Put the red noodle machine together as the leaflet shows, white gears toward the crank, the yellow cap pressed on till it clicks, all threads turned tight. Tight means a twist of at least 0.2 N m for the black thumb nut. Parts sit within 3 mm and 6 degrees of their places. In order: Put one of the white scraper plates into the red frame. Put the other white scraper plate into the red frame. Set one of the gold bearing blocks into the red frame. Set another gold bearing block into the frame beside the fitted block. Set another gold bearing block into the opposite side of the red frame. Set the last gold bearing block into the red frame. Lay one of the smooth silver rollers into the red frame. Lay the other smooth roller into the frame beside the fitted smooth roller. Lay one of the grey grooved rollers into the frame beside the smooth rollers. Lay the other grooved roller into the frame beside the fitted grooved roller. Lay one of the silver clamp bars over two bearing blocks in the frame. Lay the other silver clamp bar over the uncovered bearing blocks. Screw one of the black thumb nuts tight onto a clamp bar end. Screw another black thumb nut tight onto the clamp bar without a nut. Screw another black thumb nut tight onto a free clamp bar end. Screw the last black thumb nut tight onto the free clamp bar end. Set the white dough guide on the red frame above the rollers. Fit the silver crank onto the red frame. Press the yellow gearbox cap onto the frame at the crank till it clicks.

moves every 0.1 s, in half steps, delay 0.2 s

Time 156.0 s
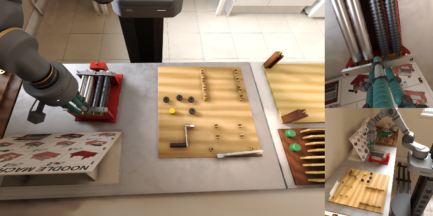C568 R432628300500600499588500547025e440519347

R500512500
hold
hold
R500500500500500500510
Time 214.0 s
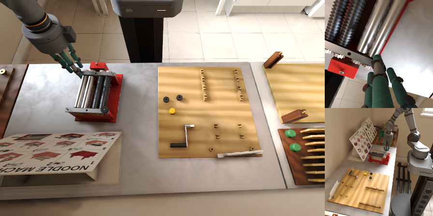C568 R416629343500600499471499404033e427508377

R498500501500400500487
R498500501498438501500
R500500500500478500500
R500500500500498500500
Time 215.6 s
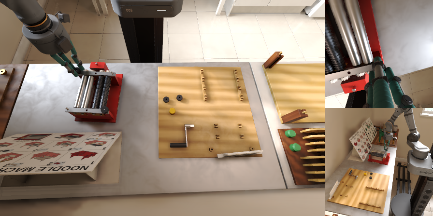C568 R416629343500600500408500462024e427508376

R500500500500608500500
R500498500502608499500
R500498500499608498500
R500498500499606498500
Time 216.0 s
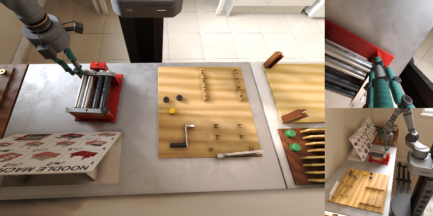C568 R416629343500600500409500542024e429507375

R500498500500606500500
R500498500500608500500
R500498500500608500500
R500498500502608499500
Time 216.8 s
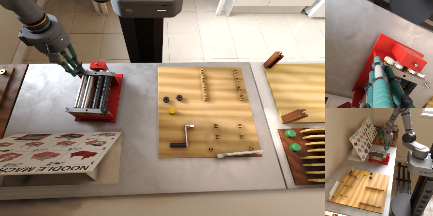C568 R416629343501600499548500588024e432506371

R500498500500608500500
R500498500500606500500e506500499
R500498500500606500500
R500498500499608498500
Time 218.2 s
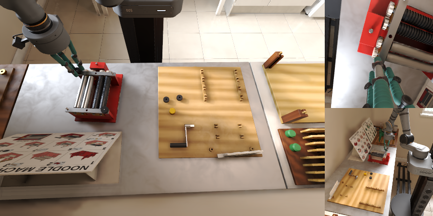C568 R416629343500600499586499449024e436506368

R500500500500414500500
R500500500498396501500
R498500501498392501500
R498500501500392500500
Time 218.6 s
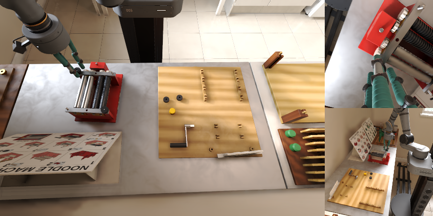C568 R416629343500600499598500480033e437506369

R500500500500392500500
R502500499500392500500
R500500500498394501500
R500500500498394501500e484500512
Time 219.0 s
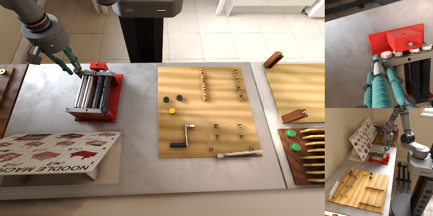C568 R416629343500600499582500558033e434506370

R501500502500392500500
R498500501500392500500
R500500500500394500500
R502500499500394500500
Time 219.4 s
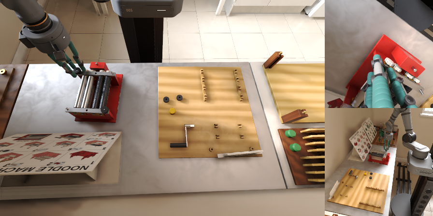C568 R416629343500600499514501599033e432506372

R500500500500392500500
R500500500500392500500
R500500500500394500500
R500500500500394500500
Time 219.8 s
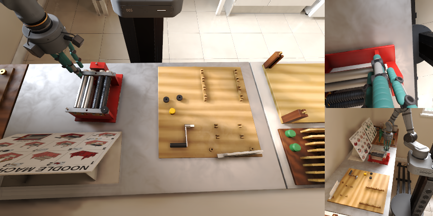C568 R416629343500600500437500578033e430506373

R499500498500392500500
R499500498500392500500
R500500500500394500500
R501500502500394500500
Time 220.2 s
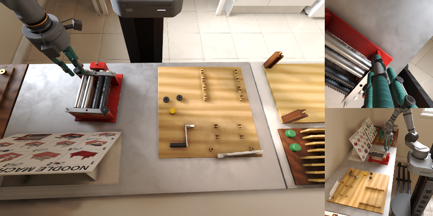C568 R416629343500600499400500507033e429507374

R500500500500392500500
R500500500500392500500
R500500500500392500500
R500500500500394500500
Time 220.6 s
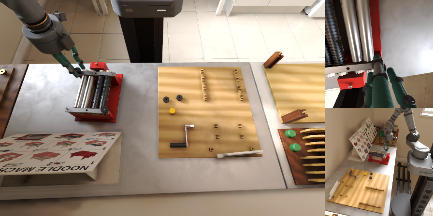C568 R416629343500600499426500432033e428508376

R500500500500394500500
R498500501498392501500
R500500500498400501487
R500500500500440500500
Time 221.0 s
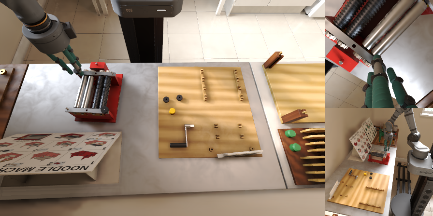C568 R416629343500600500499500400033e427508377

R500500500500480500500
hold
R500500500500508500500
R500500500500546500500
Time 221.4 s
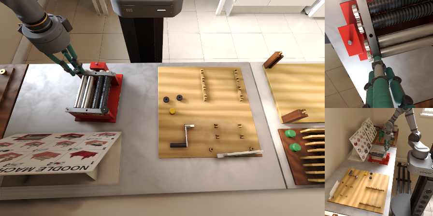C568 R416629343500600499545499411025e426508378

R500500500500588500495
R500500500502606499500
R500500500502606499500e499502498
R500500500500608500500
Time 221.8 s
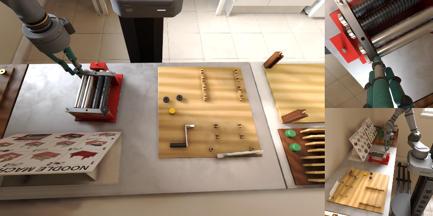C568 R416629343500600499512499401024e427508377

R500500500499608498500
R500500500499608498500
R500500500499608498500
R500500500499608498500
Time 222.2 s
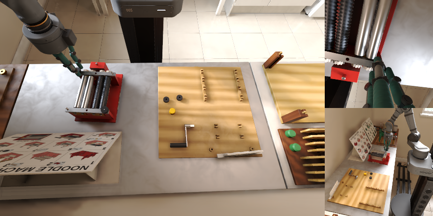C568 R416629343500600499436499423024e427508376

R500500500502608499500
R500500500502608499500
R500500500499608498500
R500500500499608498500
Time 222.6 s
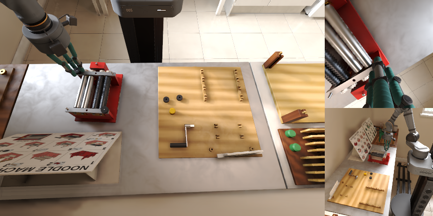C568 R416629343500600500400500494024e428507375

R500500500500608500500
R500498500500608500500
R500498500500606500500
R500498500500606500500
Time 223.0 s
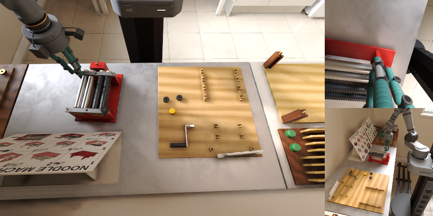C568 R416629343500600499428501569024e430507373

R500498500501608497500
R500498500501608497500
R500498500500608500500
R500498500500608500500
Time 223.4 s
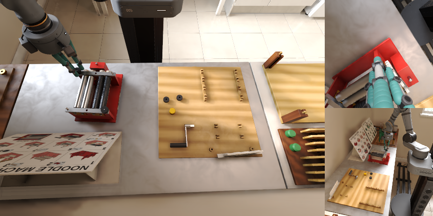C568 R416629343501600499501501600024e431506372

R500498500500608500500
R500498500500606500500
R500498500500608500500
R500498500502608499500
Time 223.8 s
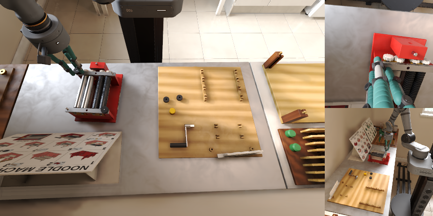C568 R416629343500600499574501567024e434506370

R500498500502606499500
R500498500500608500500e506500499
R500498500500600500500
R500498500499562498500e511502495
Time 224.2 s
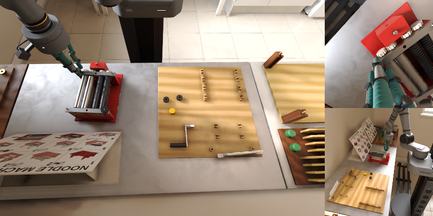C568 R416629343500600499600500492024e436506368

hold
R500498500500504500500
hold
hold
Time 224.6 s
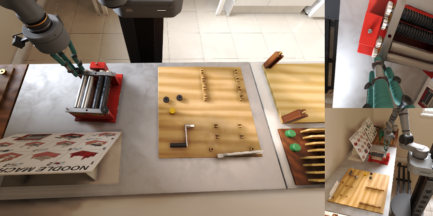C568 R416629343500600499585499447024e438506368

R500498500500500500510
R500498500500492500509
R500498500500454500500
R501500502500414500500
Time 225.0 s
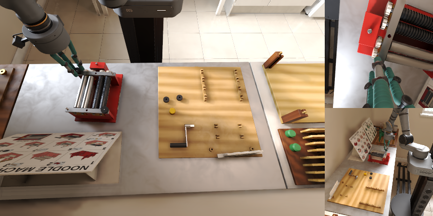C568 R416629343500600499584499446024e438506368

R501502502500398500500
R500500500498394501500
R500500500498392501500
R500500500500394500500
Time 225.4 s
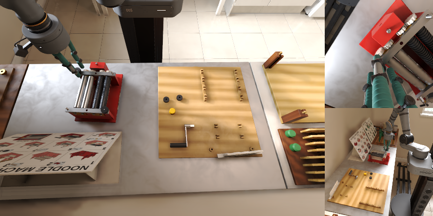C568 R416629343500600499600500497033e437506368

R500500500500394500500
R500500500500394500500
R501500502500392500500
R500500500498394501500
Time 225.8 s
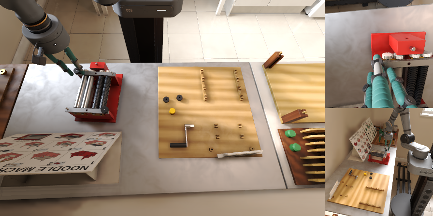C568 R416629343500600499571500570033e435506369

R500500500498394501500
R500500500500394500500
R500500500500394500500
R500500500500394500500
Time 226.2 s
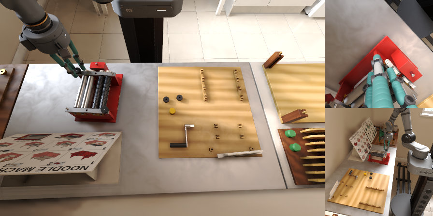C568 R416629343500600499497501600033e433506371

R500500500500394500500
R500500500500394500500
R500500500500394500500
R500500500500394500500
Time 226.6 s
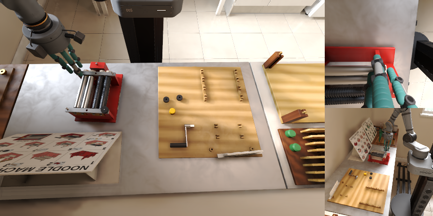C568 R416629343500600499425500567033e431506372

R500500500500394500500
R498500501500394500500
R499500498500394500500
R499500498500392500500
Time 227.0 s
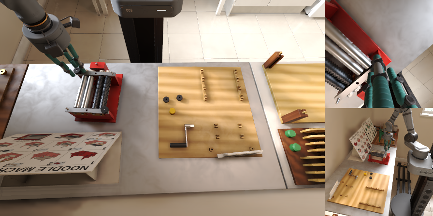C568 R416629343500600499400500492033e430507374

R500500500500392500500
R501500502500394500500
R500500500500394500500
R500500500498394501500
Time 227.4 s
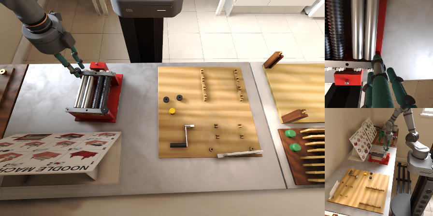C568 R416629343500600500438500422033e428507375

R500500500498394501500
R500500500500400500487
R499500498500438500500
hold
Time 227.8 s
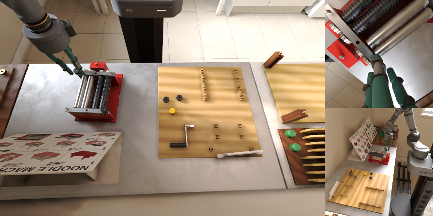C568 R416629343500600499513499401033e427508377

hold
R501500502500508500500
R501500502500546500500
R500500500500588500494
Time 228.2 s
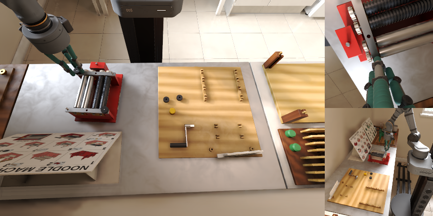C568 R416629343500600499540499408025e427508377

R500500500502606499500
R500500500502608499500e499500498
R500500500500606500500
R500500500499606498500
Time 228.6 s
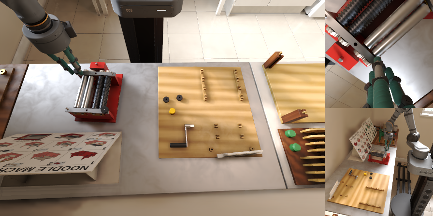C568 R416629343500600499486499401024e428508376

R500498500499608498500
R500498500499608498500
R500498500499608498500
R500498500501608497500
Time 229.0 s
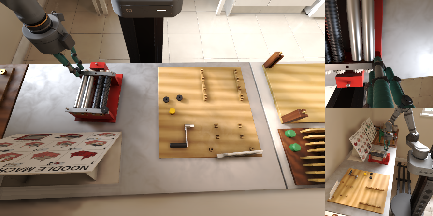C568 R416629343500600499425499434024e428507375

R500498500502608499500
R500498500500608500500
R500498500500608500500
R500498500500608500500
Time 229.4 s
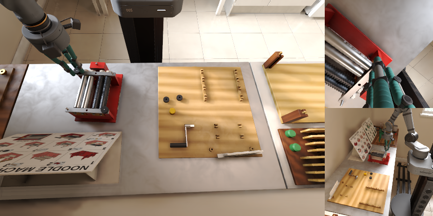C568 R416629343500600500402500520024e429507373

R500498500500606500500
R500498500499608498500
R500498500499608498500
R500498500500608500500
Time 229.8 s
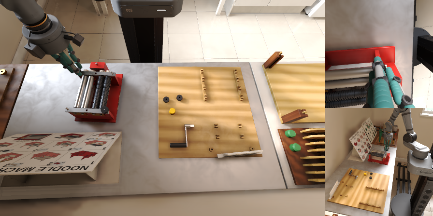C568 R416629343500600500448500585024e431506372

R500498500500608500500
R500498500500606500500
R500498500500606500500
R500498500502608499500
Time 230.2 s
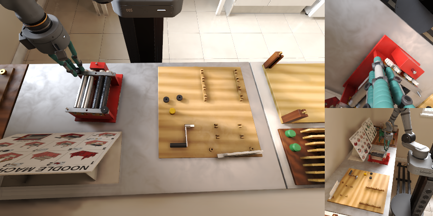C568 R416629343500600499528501596024e433506370

R500498500501608497500
R500498500500608500500
R500498500500606500500
R500498500500606500500
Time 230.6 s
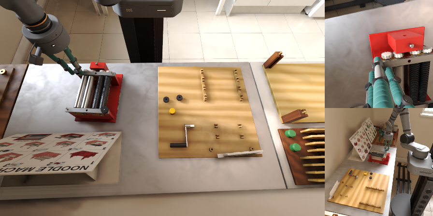C568 R416629343501600499589500546024e435506369

R500498500500608500500
R500498500502600499500
R500498500500562500500
R501498502500522500500
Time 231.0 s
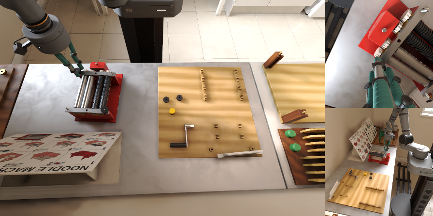C568 R416629343500600499594500466024e438506367

hold
hold
R501498502500500500510
R501498502500494500509e509502499
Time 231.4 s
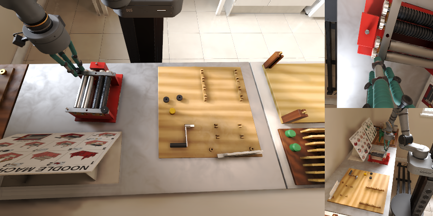C568 R416629343500600499581500442024e439507367

R500498500500458500500e506502499
R500500500500420500500
R497500499500402500500
R498500501500400500500
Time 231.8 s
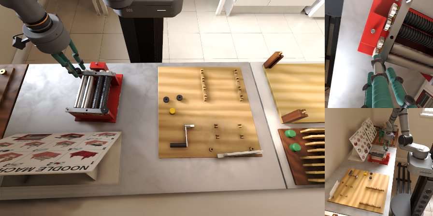C568 R416629343500600499588500453033e440507367

R500500500500400500500
R502500499498400501500
R500500500498400501500
R500500500500400500500
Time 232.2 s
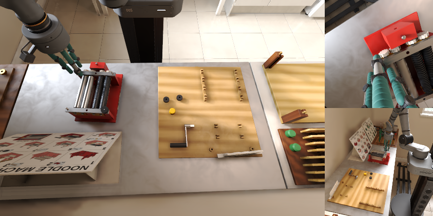C568 R416629343500600499594500535033e438506368

R500500500500400500500
R500500500500400500500
R500500500500402500500
R500500500500400500500
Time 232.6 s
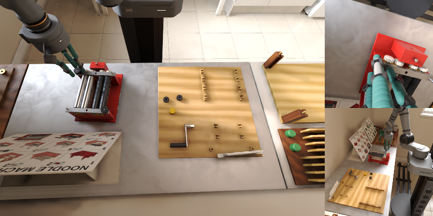C568 R416629343500600499543501590033e436506369

R500500500500400500500e484500512
R501500502500400500500
R499500503499400498500
R500500500499400498500
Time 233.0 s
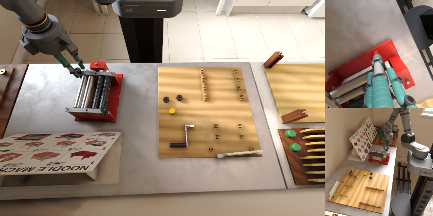C568 R416629343500600500469500595033e434506370

R499500498500402500500
R499500498498402501500
R500500500500400500500
R500500500500408500483
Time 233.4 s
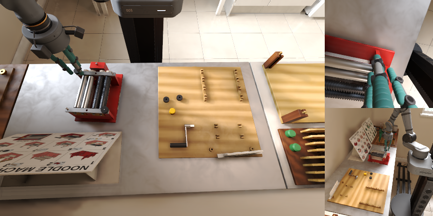C568 R416629343500600500412500548033e432506372

R500500500500442500500
R500500500
hold
R500500500500510500500
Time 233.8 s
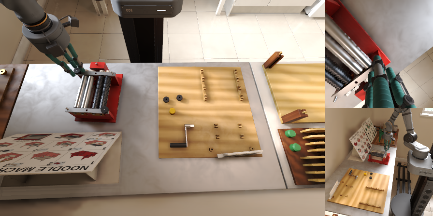C568 R416629343500600500400500495026e431507373

R500500500500546500500
R500500500499586498500
R500500500499604498490
R500500500500606500500
